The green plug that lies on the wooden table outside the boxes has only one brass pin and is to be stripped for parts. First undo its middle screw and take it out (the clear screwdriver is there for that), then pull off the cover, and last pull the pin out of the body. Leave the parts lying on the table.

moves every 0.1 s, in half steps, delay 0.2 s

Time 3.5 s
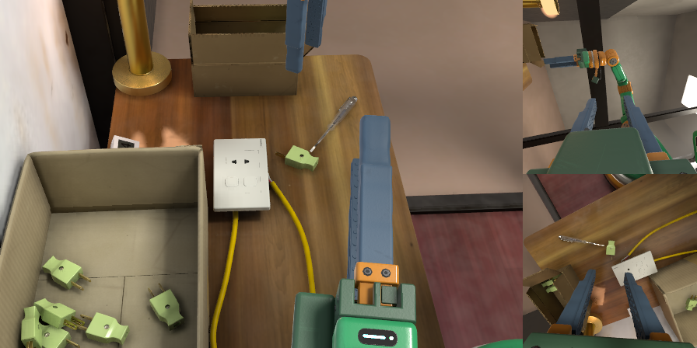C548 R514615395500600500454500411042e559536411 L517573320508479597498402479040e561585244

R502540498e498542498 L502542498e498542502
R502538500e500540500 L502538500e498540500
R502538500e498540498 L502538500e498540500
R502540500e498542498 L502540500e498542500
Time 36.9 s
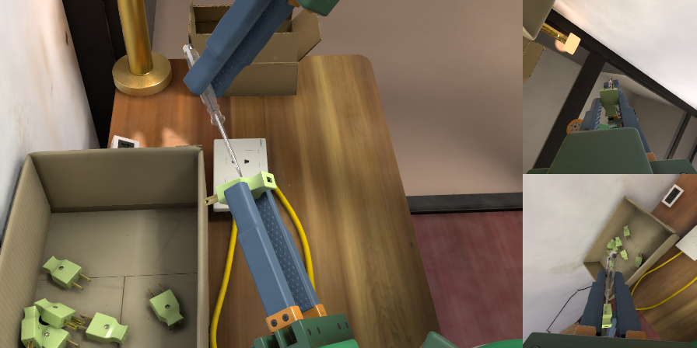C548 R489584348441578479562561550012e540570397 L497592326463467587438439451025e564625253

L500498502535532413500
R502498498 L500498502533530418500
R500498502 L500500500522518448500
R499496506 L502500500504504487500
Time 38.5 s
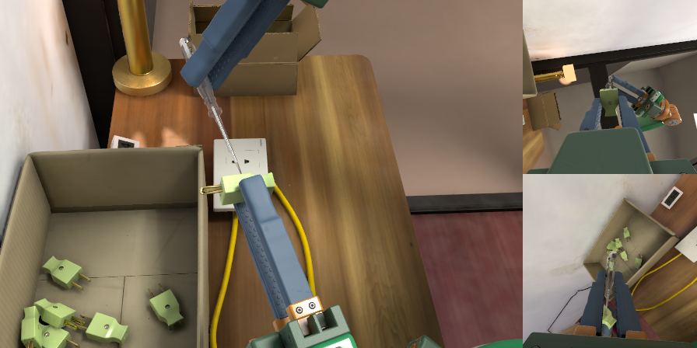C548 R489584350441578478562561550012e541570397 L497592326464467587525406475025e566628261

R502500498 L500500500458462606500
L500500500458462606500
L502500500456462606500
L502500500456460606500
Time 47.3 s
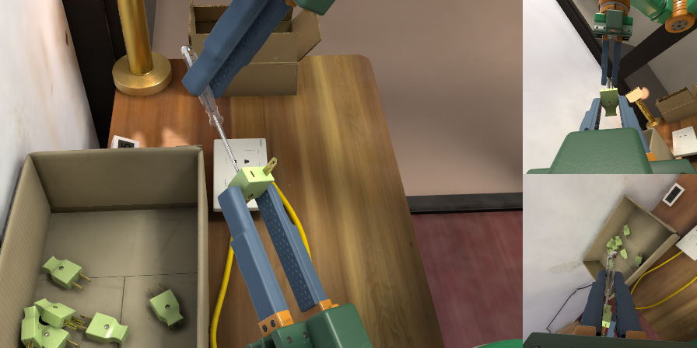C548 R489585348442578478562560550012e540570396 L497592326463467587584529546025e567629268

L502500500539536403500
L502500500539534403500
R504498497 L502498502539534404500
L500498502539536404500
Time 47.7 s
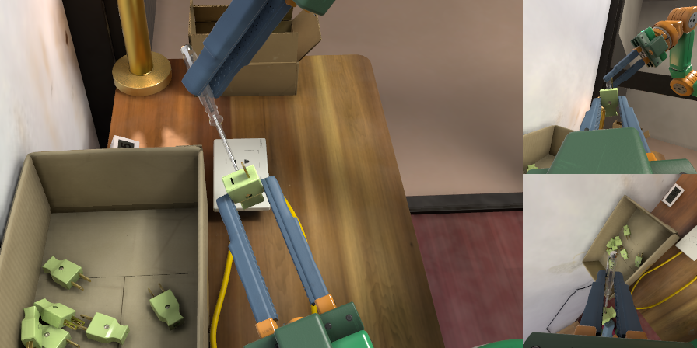C548 R489585348442578478562560550012e540570396 L497592326463468587587454520025e567629265

L500498502539536404500e493492479
L500500500539534403500
L502500502541536402500
L502498502541536404500
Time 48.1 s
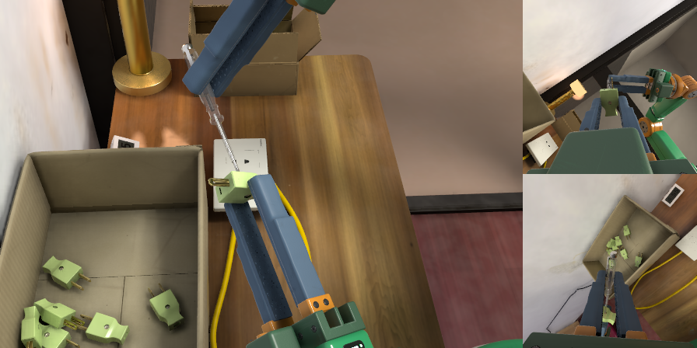C548 R489585348442578478562560550012e540570396 L497592326463468587544411486025e566628262

L502498502536532411500
L500500502521520444500
L500500502509508478500
hold
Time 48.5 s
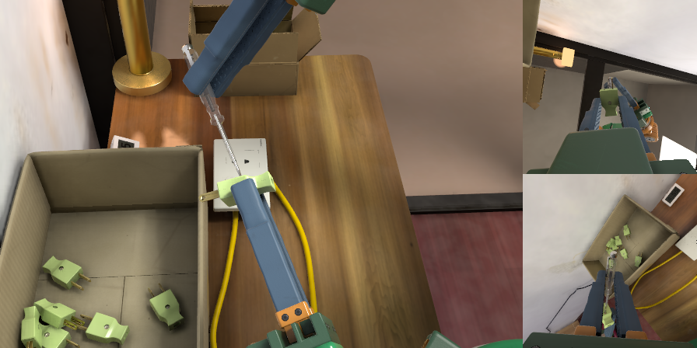C548 R489585348442579478562560551012e540570397 L497592326463467587466417455025e566627257

hold
L502498500516514461500
L502498500532528422500
L502498502540534406500e490488473
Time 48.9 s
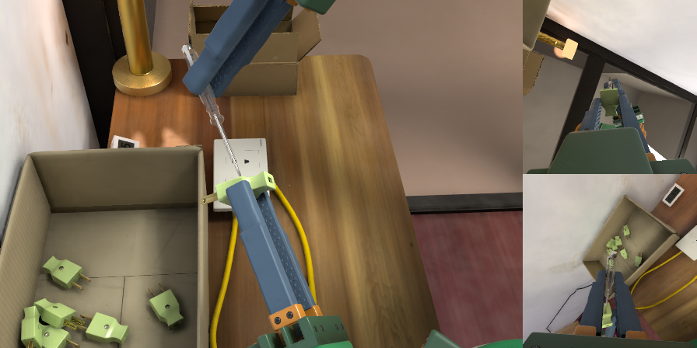C548 R489585348442579478562560551012e540570397 L497592326463467587462420454025e566627257

L502498502539536404500
R499498496 L502500502539536404500
L500498500538532409500
R498498502 L500500500523520442500
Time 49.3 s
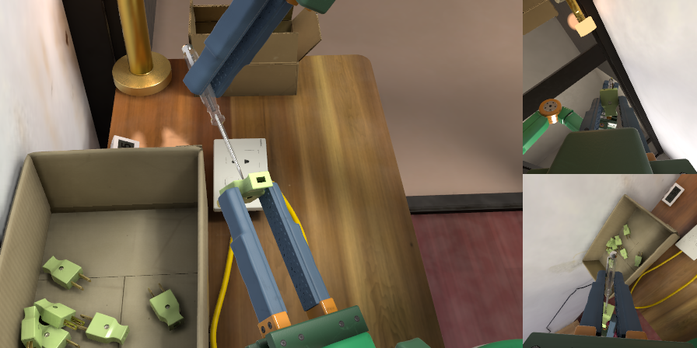C548 R489585348442579478562560551012e540570396 L497592326463468587415473454025e564624252

R499498506 L502500502506506485500
R499496508 L502498502484486541500
R499496508 L502498500467470584500
L502498498458462604500
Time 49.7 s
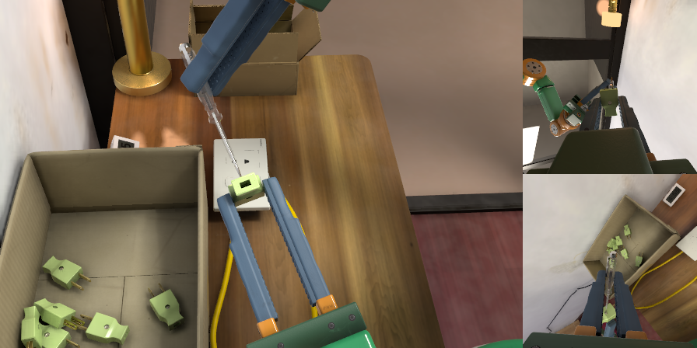C548 R489584348442579477562560550012e540570397 L497592326463468587407518468025e563623249

R502500502500500502500 L502500500456462606500
R502500500 L502500500458462604500
L500500500458462604500
L500498500456462606500
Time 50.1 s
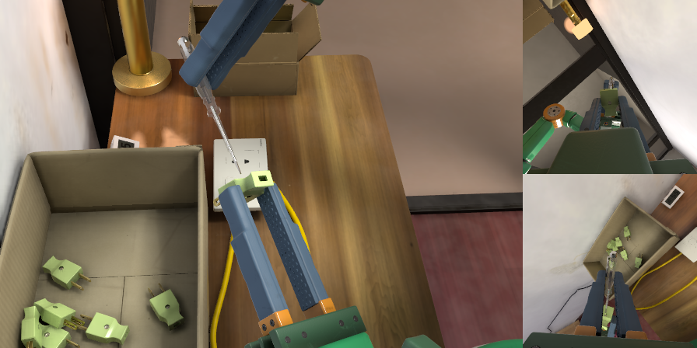C548 R489584350442578477562561550012e541570397 L497592326463467587438439451025e565627256

L502500500456462606500
L502500498456462606500
L502498498456462604500
L502498500456462606500
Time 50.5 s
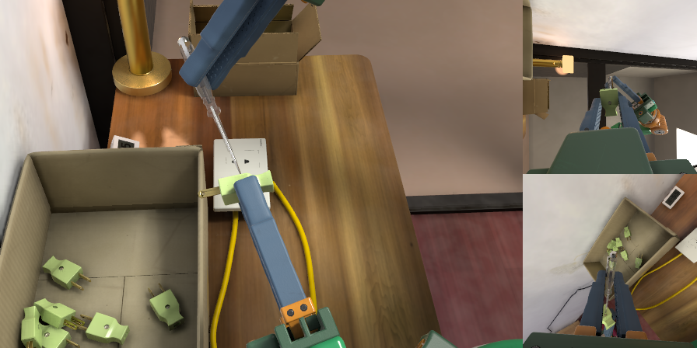C548 R488584350442578477562561550012e541570397 L497592326463467587505406467025e566628261

L502500500458462606500
L500500500456462606500
L500500500456462604500
R502500498 L502498498456462606500
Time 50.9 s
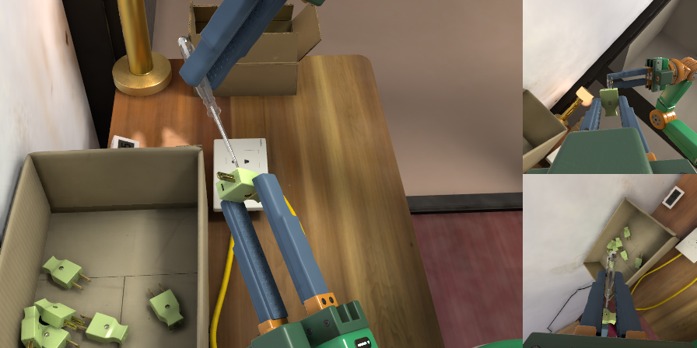C548 R488584350442578477562561550012e541570397 L497592326463467587575434507025e567629265

L502498498457462608500
L502498500458462606500
R500500500 L500500500458462606500
L502500498456462606500
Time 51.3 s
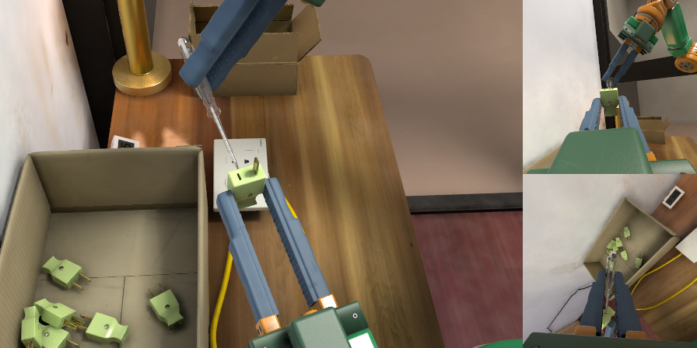C548 R488584349442578477562561550012e541570397 L497592326464468587590511542025e567629268

L502500498456460606500
L502500500456462606500
L502498500459464600500
L502498500476478563500
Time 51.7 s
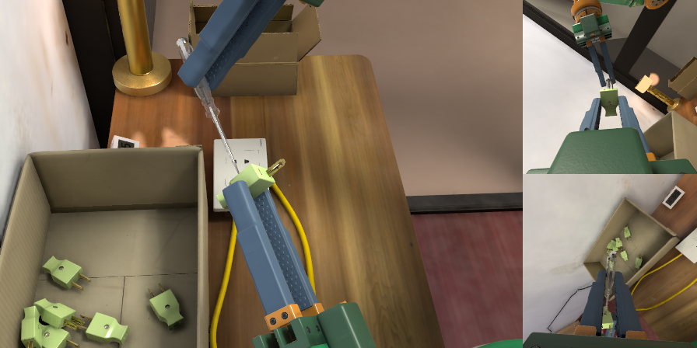C548 R488584350442578477562561550012e541570397 L497592326463468587539580546025e567630270

L502500498492492524500
hold
hold
R505502491 L502498500500500500500
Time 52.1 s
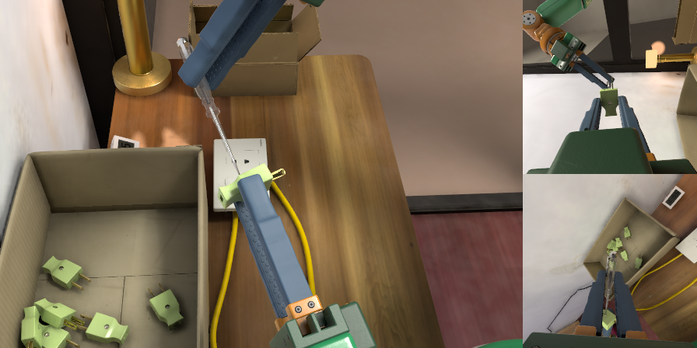C548 R488584350442578477562561550012e541570397 L497592326463468587489595531025e567630272

R506502487 L502498500503502493500
R506502489498500498500 L502500500518516459500
R505502493498500498500 L502500500533530418500
L500500500542536398500
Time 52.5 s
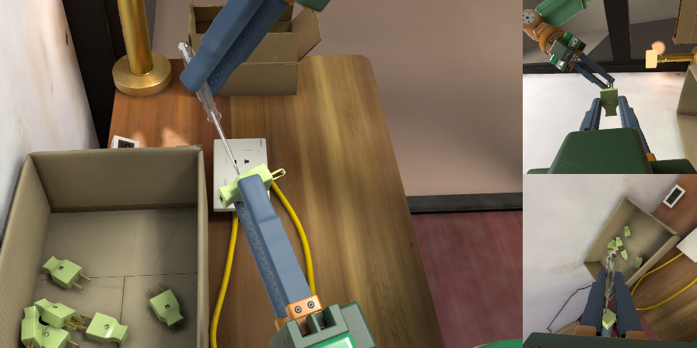C548 R489584348442578478562561550012e540570397 L497592326463468587491595531025e567630271

L502498500544538396500
L502498500544540394500
L500498502542540394500
L500500502544538394500
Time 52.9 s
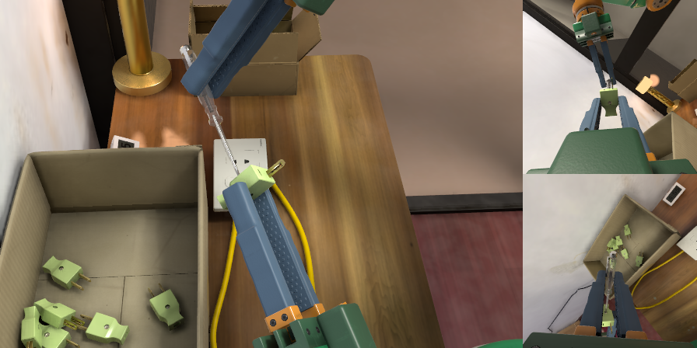C548 R489585348442578477562561550012e540570397 L497592326463467587558565549025e567630270

R504498497 L502500502544538394500
L502500502542538394500
R504498497 L502498502542540394500
L502498500544540396500
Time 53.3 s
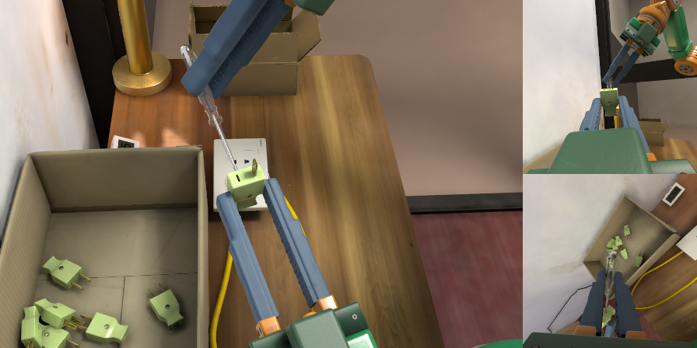C548 R489585348442578478562560550012e540570397 L497592326463467587593487535025e567629267

L502500502544540394500e495494479
L500500502544538394500
L502500502542538394500
L502500502542538394500
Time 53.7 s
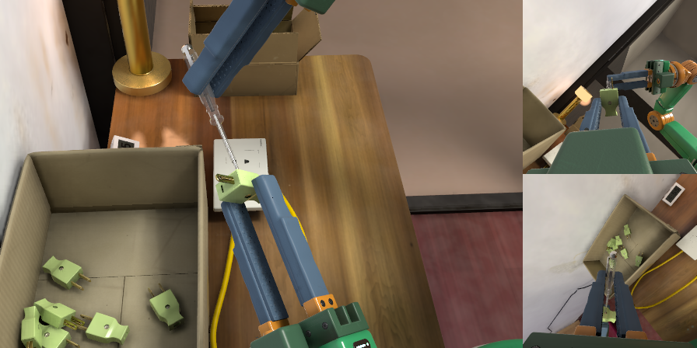C548 R489585348442578477562560550012e540570397 L497592326464467587559419494025e566629263

L502498500544540394500
L502498500546538393500
L502498502544538396500
R502498498 L502500502544538396500e489486471
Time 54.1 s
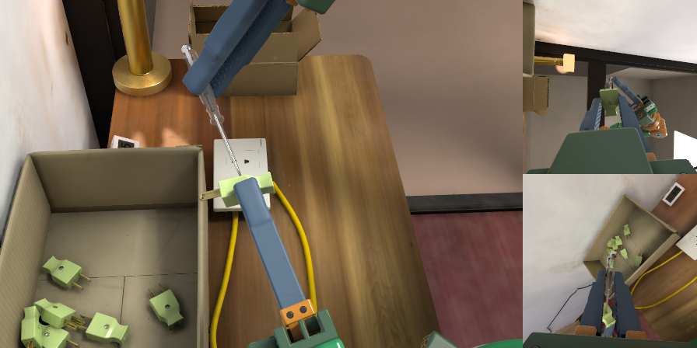C548 R489585348442578477562560550012e540570397 L497592326463468587480411459025e566627259

L502500502544540394500
L500500500544538394500
R500500498 L500498500541536400500
R498498502 L502498500524522437500
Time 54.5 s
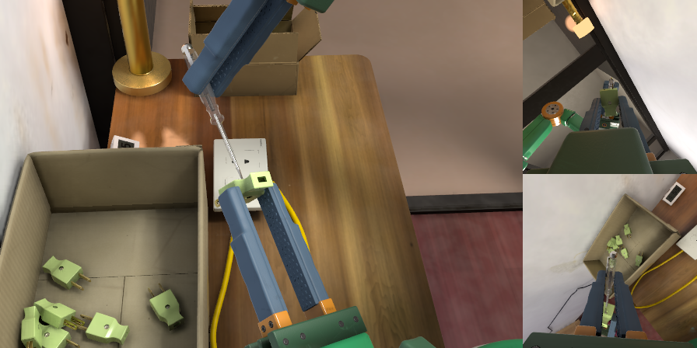C548 R489584348442578477562560550012e540570397 L497592326463467587417469453025e564625253

R499496506 L502498500506506485500
R499496508 L502498500484486541500
R499498506 L502500500467470582500
R501498504 L502500500460462602500
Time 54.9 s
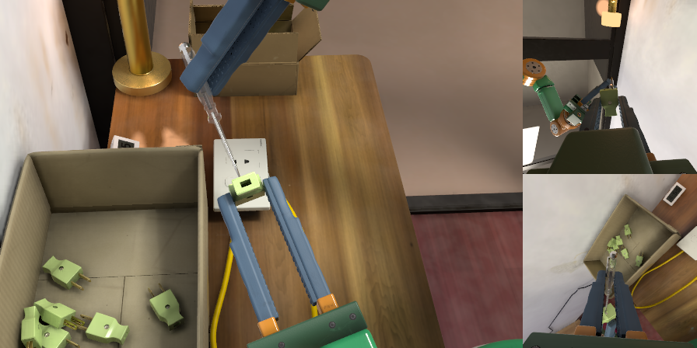C548 R489584349442578477562561550012e541570397 L497592326463467587407513466025e563623251

L502500500458462606500
L500498500456462606500
L500498500456462606500
R502500500 L502500500456462604500
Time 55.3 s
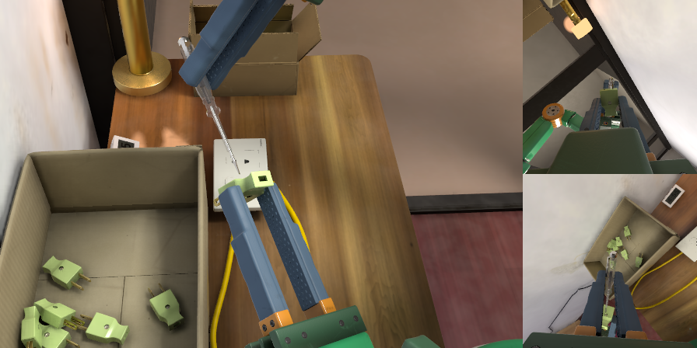C548 R488584350442578477562561550012e541570397 L497592326463467587431448451025e565626255

L502500500456462604500
R502500500 L502498498456462606500
L500498498456462606500
L500500500458462606500
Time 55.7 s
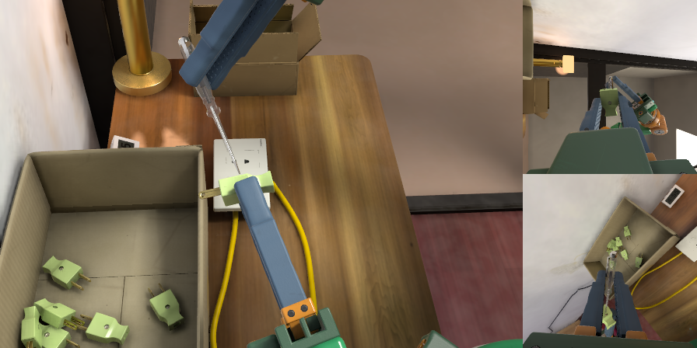C548 R488584350442578477562561550012e541570397 L497592326463468587504406467025e566628261

L502500500456462606500
L502500500456462604500
R502500498 L502500498456462604500
L502498500458462606500
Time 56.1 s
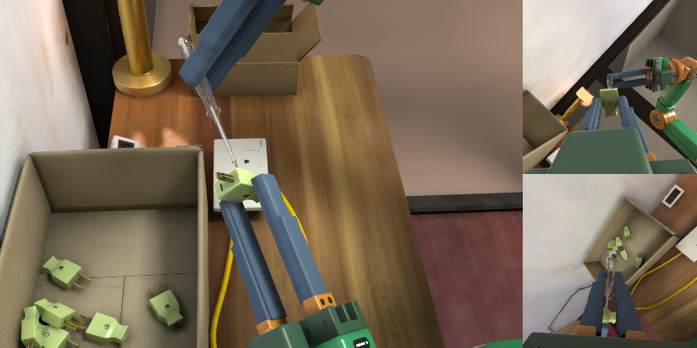C548 R488584350442578477562561550012e541570397 L497592326463468587580442512025e567629266

L502498500458462606500
L502500500456462606500
L500500498456462606500
R500500498 L500498498457462608500
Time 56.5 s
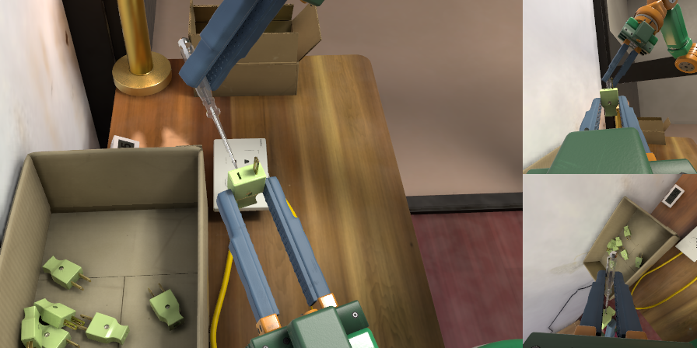C548 R488584350442578477562561550012e541570397 L497592326463468587590511542025e567629268

L502498500456462606500
L502500500456462606500
R502498500 L502500498461464599500
L502500498476478563500
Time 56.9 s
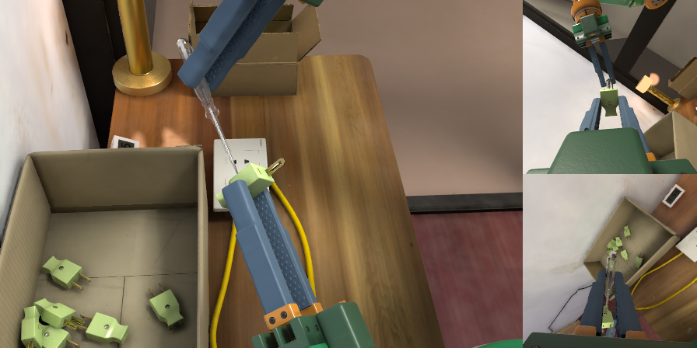C548 R488584349442578477562561550012e541570397 L497592326463468587538580545025e567629270

L502500500492492524500
L502498500499498504500
hold
hold
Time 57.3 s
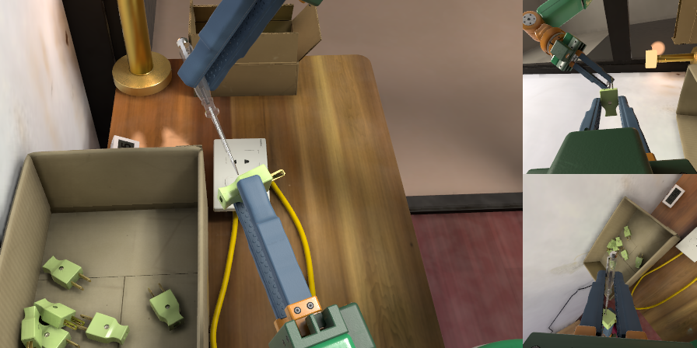C548 R488584350442578477562561550012e541570397 L497592326463468587489595531025e567630272

R505502493
R506504487 L502500498503502493500
R506502489500498500500 L502500498518516459500
L502500500534530420500
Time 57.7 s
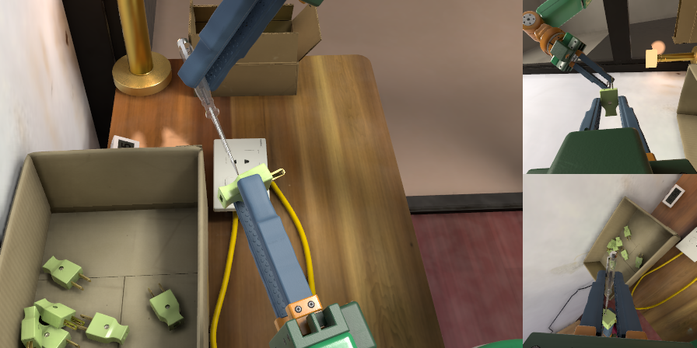C548 R488584349442578477562561550012e541570397 L497592326463468587489595530025e567630272

R504500497 L502500500541536400500
L502500500540536398500
L500500500542538396500
L500498500542538396500
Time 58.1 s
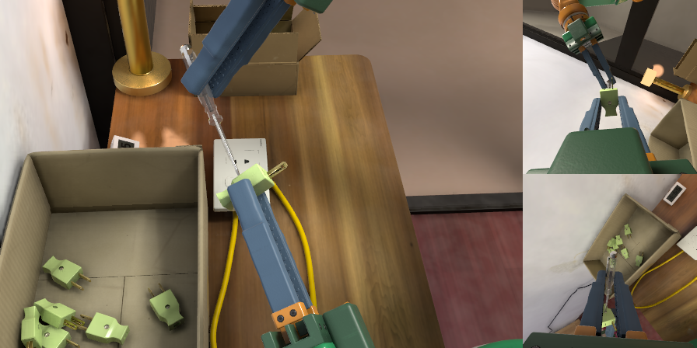C548 R489585348442578477562561550012e540571397 L497592326463467587540579547025e567630271

L502498502542538398500
L502498502542538398500
R504500497 L500500502542538396500
L500500500542538396500
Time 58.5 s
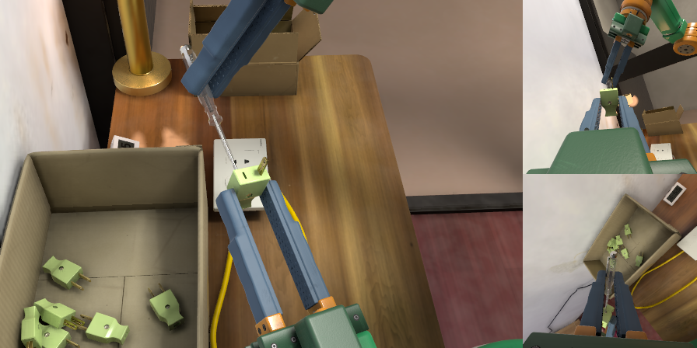C548 R489585348442578477562560550012e540571397 L497592326463467587590511542025e567629268

L502500500542538396500
R504498497 L502498502542538398500
L502498502540538398500
L502498502542538396500
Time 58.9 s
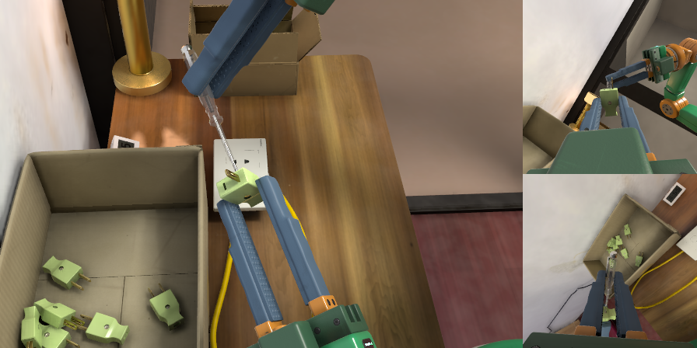C548 R489585348442578477562560550012e540570397 L497592326463467587569428502025e567629265

L502500502542538396500e494494477
L502500502539536404500
L500500500525522439500
L500498500509508478500
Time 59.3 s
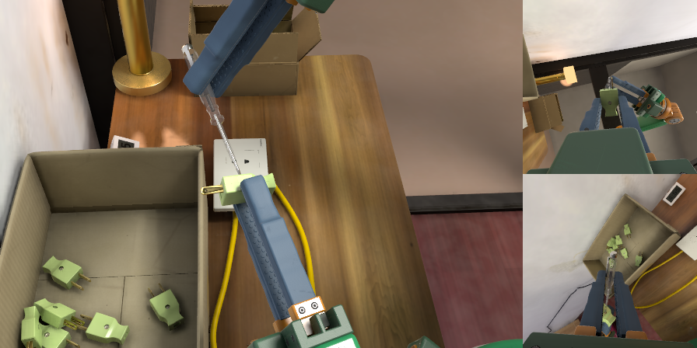C548 R489585348442578477562560551012e540570397 L497592326463467587508406468025e566628261

hold
hold
L502498502515512465500
L502498502529524430500
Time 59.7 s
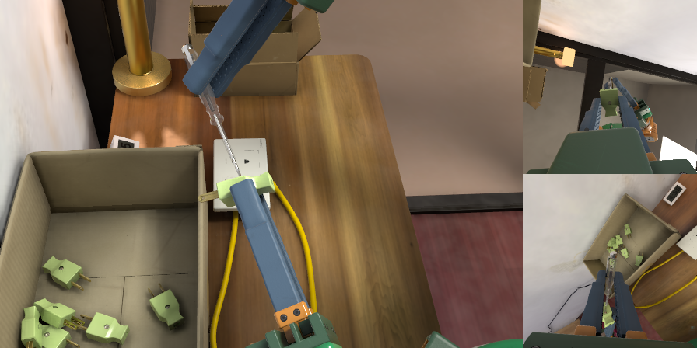C548 R489584348442578477562561550012e541571397 L497592326464468587479412458025e566628259

L502498502534530420500
L502498500535530417500
R499500496 L500498500535530415500
L500498500533530418500
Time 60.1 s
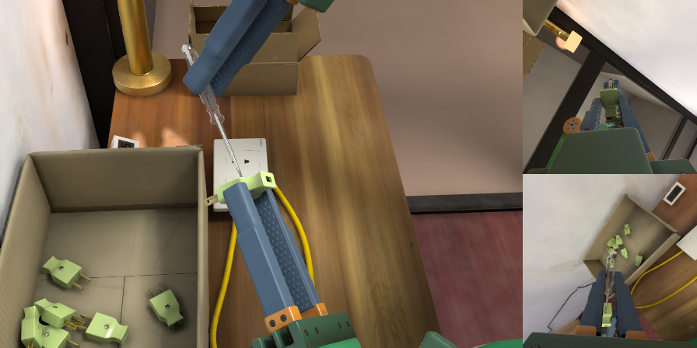C548 R489584348442578477562560550012e540570397 L497592326463467587441435451025e565627257

L502500502535530417500
L502500502532528422500e492486477
R500498502 L502498502520518450500
R499496506 L502498500504504487500
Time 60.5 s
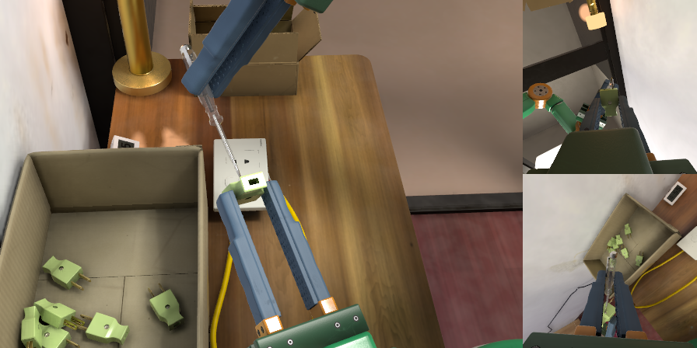C548 R489584348443578477562560550012e540570397 L497592326463467587409496460025e564625253

R497496509 L502498500482484541500
R499496508 L502498500467470584500
L500498500460464602500
L500500500458462604500
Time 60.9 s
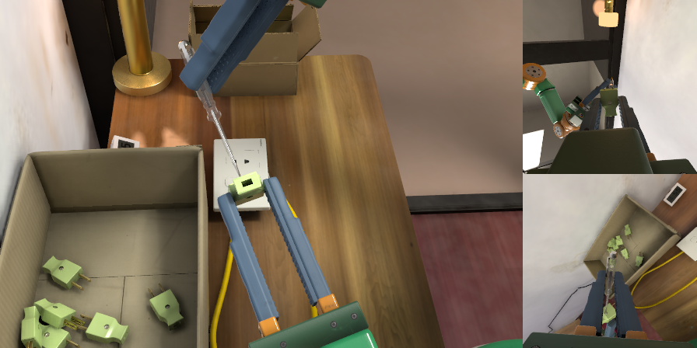C548 R488584349443578476562561550012e541570397 L497592326463468587409496459025e564625253

L502500500456462606500
R502500500 L502500500456462606500
L502500500456462606500
L502500500458462604500
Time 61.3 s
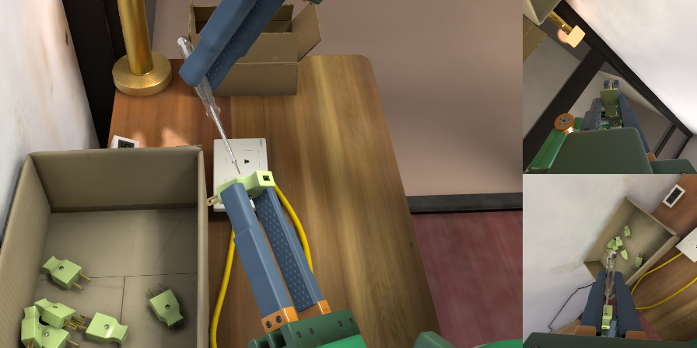C548 R488584350442578476562561550012e541570397 L497592326463467587455424453025e566627259

L502498498456462604500
L500498498456462606500
L500500500456462606500
L502500500456462606500
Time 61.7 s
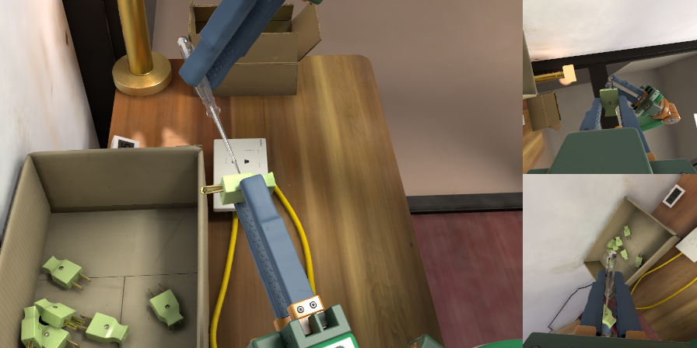C548 R488584350442578476562561550012e541570397 L497592326463467587525406475025e567629263

L502498500456462606500
L502498498456462606500
L502500498458462604500
L502500500458462606500
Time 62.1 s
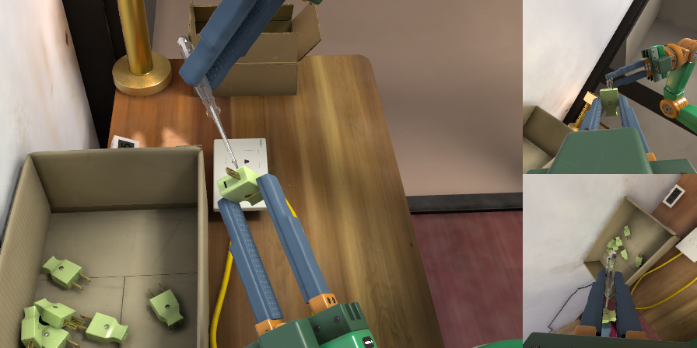C548 R488584350442578476562561550012e541570397 L497592326464468587589460522025e567629267

R500500498 L500498500458462606500
L500500498456462606500
L502500498456462606500
L502498500458462606500
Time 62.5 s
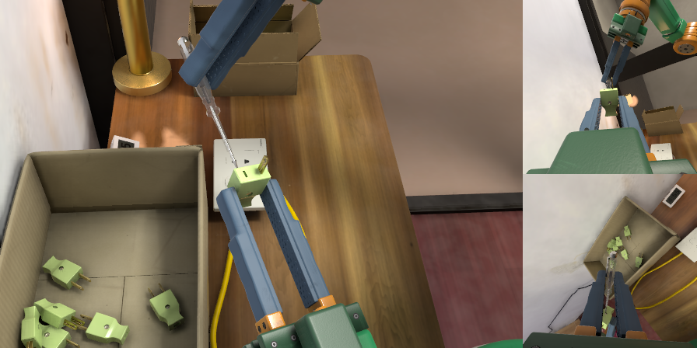C548 R488584350442578476562561550012e541570397 L497592326463468587583532546025e567629269

L502498500458462606500
L502500500461464597500
L502500498476476563500
hold
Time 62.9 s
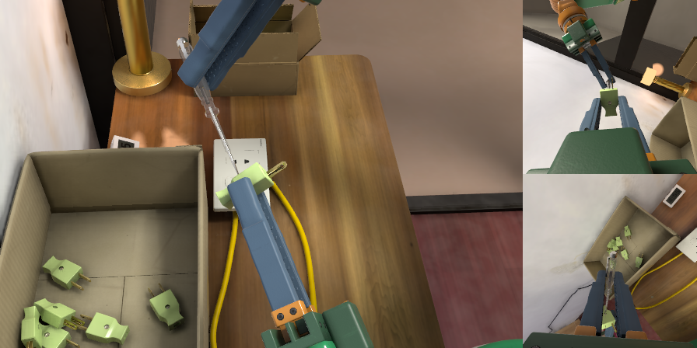C548 R488584350442578476562561550012e541570397 L497592326463468587518589541025e567629271

L502500500499500504500
hold
hold
R505502493
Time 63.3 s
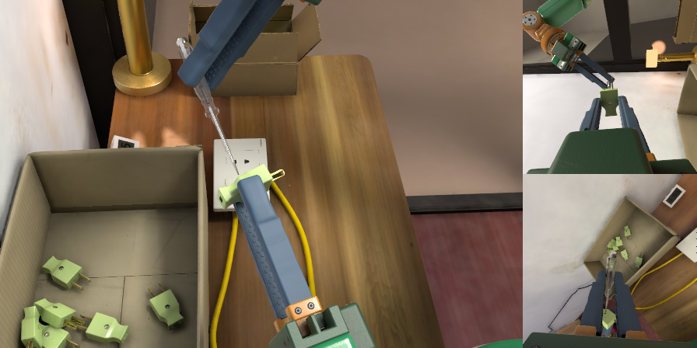C548 R488584350442578476562561550012e541570397 L497592326463467587489594531025e567630272

R508504489 L502498498503502493500
R506502489 L502498498517514457500
L502500500532528420500
L502500500541536402500
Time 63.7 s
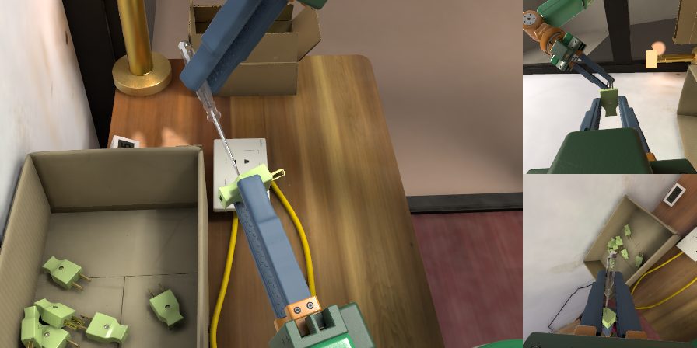C548 R489584348442578476562561550012e541571397 L497592326463467587491594532025e567629272

R504500497498500498500 L500500500542538398500
L502500500542538396500
R504500497 L502500500540538396500
R504500497500498500500 L502498502542538396500
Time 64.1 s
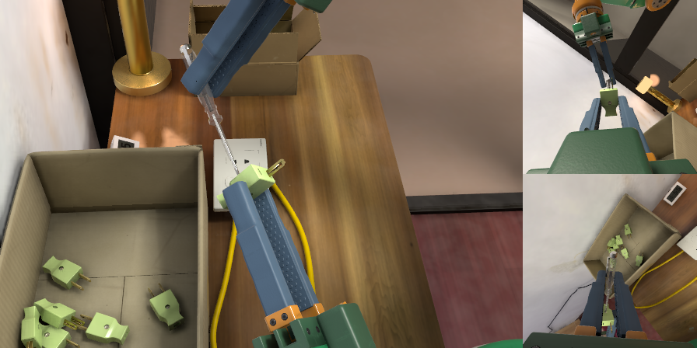C548 R489585348443578476562560550012e540571397 L497592326463467587564559549025e567629270

L500498502542538398500
L502498502542538398500
L502500500542538396500
L502500502542538396500
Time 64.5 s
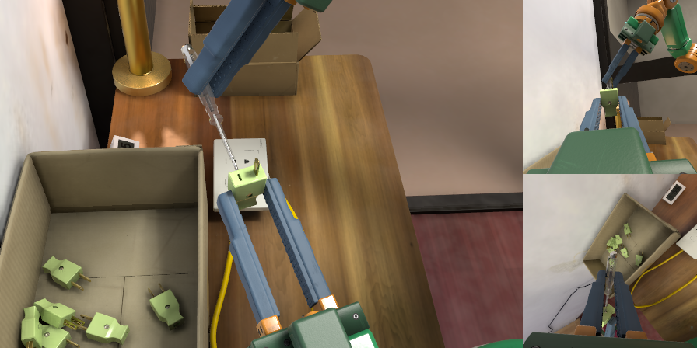C548 R489585348443579476562560550012e540571397 L497592326463467587593491536025e567629268

L500498502539536404500
L500498502525522439500
hold
L502498500502502498500
